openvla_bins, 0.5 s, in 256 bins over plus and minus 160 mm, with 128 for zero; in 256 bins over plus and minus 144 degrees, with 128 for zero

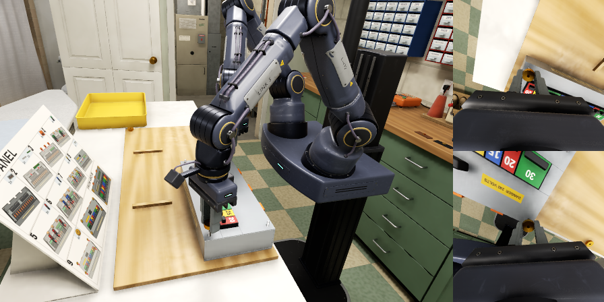R 6 -6 935, -6 89 46, -75 -34 56, 23. L -35 155 615, -6 89 45, -58 -40 71, 24. Base. Camera 532, 6 -89 -45

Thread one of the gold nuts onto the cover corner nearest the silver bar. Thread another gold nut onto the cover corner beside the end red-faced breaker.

128 130 129 128 128 128 0 129 130 129 128 128 128 0 128 128 128
